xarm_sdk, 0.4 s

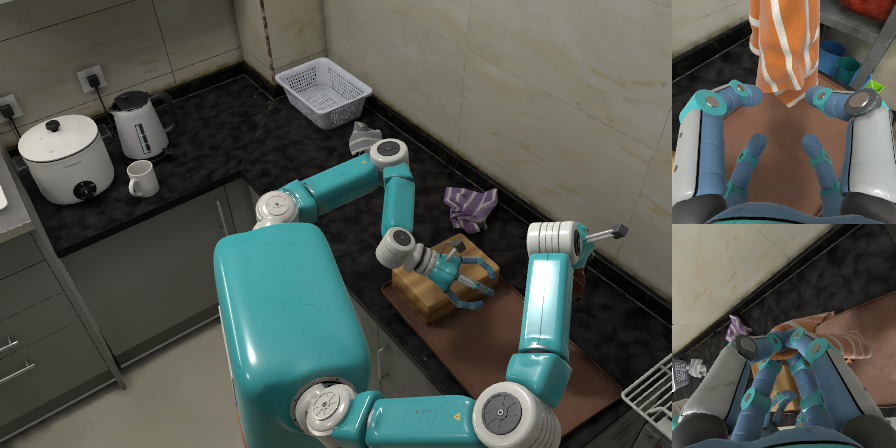R 568 -128 410, 60 43 -67, -60 -31 -74, 0, tips 0 -6 124, 7 0 126, 0 7 126, -5 0 127. L 447 -30 226, 78 -48 -41, -13 -75 65, 50, tips 0 32 123, 32 0 123, 0 -31 123, -32 0 123. Base. Camera -28 -786 1259, 15 71 -69, 96 -27 -7
right.set_servo_cartesian([567.8, -127.9, 410.3, -132.3, 3.8, -58.1])
right.set_gripper_position(0)
right.move_thumb(0.0, -6.1, 123.8)
right.move_index(6.8, 0.0, 125.5)
right.move_middle(0.0, 6.8, 125.6)
right.move_ring(-5.4, 0.0, 126.7)
left.set_servo_cartesian([447.3, -29.5, 226.4, 122.2, -40.2, 36.3])
left.set_gripper_position(335)
left.move_thumb(0.0, 31.8, 123.1)
left.move_index(31.9, 0.0, 123.2)
left.move_middle(0.0, -31.3, 123.4)
left.move_ring(-31.9, 0.0, 123.3)
base.move(0.0, 0.0, 0.0)

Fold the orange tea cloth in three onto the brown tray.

right.set_servo_cartesian([568.3, -127.1, 410.3, -132.3, 3.9, -60.1])
right.move_thumb(0.0, 29.3, 90.4)
right.move_index(-38.1, 0.0, 68.9)
right.move_middle(0.0, -39.3, 69.1)
right.move_ring(42.8, 0.0, 67.6)
left.set_servo_cartesian([447.0, -29.8, 226.3, 122.2, -40.2, 36.2])
left.set_gripper_position(336)
left.move_thumb(0.0, 31.9, 123.1)
left.move_index(32.2, 0.0, 123.1)
left.move_middle(0.0, -31.4, 123.3)
left.move_ring(-32.2, 0.0, 123.2)
